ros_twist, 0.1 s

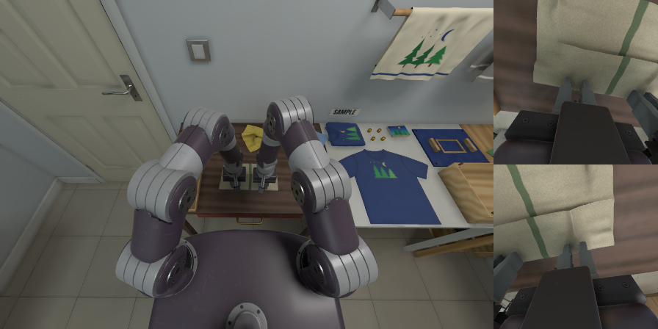R 413 -74 811, 1 -1 -100, -2 -100 1, 17. L 418 52 812, 2 0 -100, -1 -100 0, 19. Base. Head 0 57. Camera 13 0 1616, 54 0 -84, 0 -100 0

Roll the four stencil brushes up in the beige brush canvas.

right_twist: {linear: {x: 0.006, y: 0.001, z: -0.010}, angular: {x: 0.00, y: 0.00, z: 0.00}}
right_gripper: {position: 0.017}
left_twist: {linear: {x: 0.009, y: 0.000, z: -0.002}, angular: {x: 0.00, y: 0.00, z: 0.00}}
left_gripper: {position: 0.019}
cmd_vel: {linear: {x: 0.000, y: 0.000}, angular: {z: 0.00}}
head: {pan: 0.00, tilt: 0.00}
